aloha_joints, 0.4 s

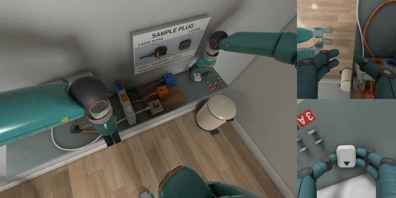R joints 98 58 -116 66 -61 59 127, 563 -359 17, 2 0 -100, 33 94 0, 37, tips 0 -27 146, 12 27 146, -12 26 147. L joints 123 61 -108 119 -69 65 75, 376 139 153, -1 0 -100, 100 5 -1, 30, tips 0 24 146, 12 -23 146, -12 -23 146. Torso joints 481. Base. Camera 212 94 633, 43 -21 -88, -35 -93 5
[2.144, 1.073, -1.887, 2.080, -1.199, 1.136, 1.304, 0.24, 0.000, 0.024, 0.146, 0.012, -0.023, 0.146, -0.012, -0.023, 0.146, 1.715, 1.018, -2.028, 1.158, -1.072, 1.034, 2.212, 0.29, 0.000, -0.027, 0.146, 0.012, 0.027, 0.146, -0.012, 0.026, 0.147, 0.481, 0.000, 0.000, 0.000]

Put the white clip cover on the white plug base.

[2.146, 1.074, -1.886, 2.083, -1.199, 1.137, 1.306, 0.24, 0.000, 0.024, 0.146, 0.012, -0.023, 0.147, -0.012, -0.023, 0.147, 1.729, 1.030, -2.029, 1.174, -1.073, 1.041, 2.218, 0.15, 0.000, -0.010, 0.140, 0.012, 0.016, 0.143, -0.012, 0.015, 0.143, 0.481, 0.000, 0.000, 0.000]
